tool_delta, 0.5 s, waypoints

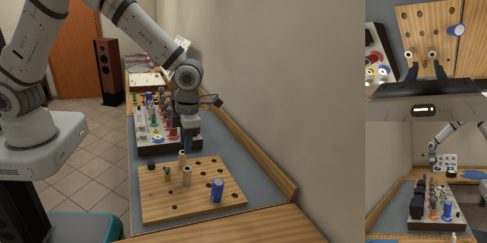R 20 370 522, 0 100 1, 24 1 -97, 40. Base. Camera 532, 1 48 88, 100 -3 0

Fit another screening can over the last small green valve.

R504521543499500500500 B500500500
